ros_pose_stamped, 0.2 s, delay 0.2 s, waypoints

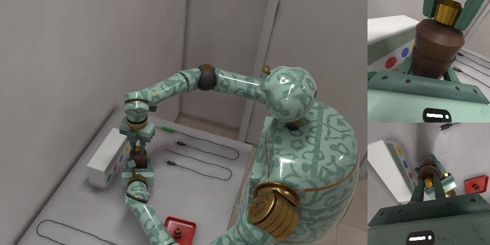R 535 3 172, 0 -1 -100, -100 4 0, 23. L 542 -17 74, 35 -90 -26, -93 -36 0, 62. Base. Camera 155 862 1199, 18 -70 -69, -95 -31 6
right_pose: {position: {x: 0.5352, y: 0.0034, z: 0.1718}, orientation: {x: 0.692, y: -0.722, z: 0.003, w: 0.002}}
right_gripper: {position: 0.0234}
left_pose: {position: {x: 0.5420, y: -0.0167, z: 0.0736}, orientation: {x: 0.655, y: -0.450, z: 0.501, w: 0.344}}
left_gripper: {position: 0.0624}
base: {forward: 0.0000, left: 0.0000, turn_left: 0.000}

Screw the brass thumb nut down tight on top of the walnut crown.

right_pose: {position: {x: 0.5364, y: 0.0031, z: 0.1704}, orientation: {x: 0.369, y: -0.929, z: 0.002, w: 0.001}}
right_gripper: {position: 0.0002}
left_pose: {position: {x: 0.5414, y: -0.0165, z: 0.0727}, orientation: {x: 0.654, y: -0.452, z: 0.499, w: 0.345}}
left_gripper: {position: 0.0523}
base: {forward: 0.0002, left: -0.0001, turn_left: 0.000}
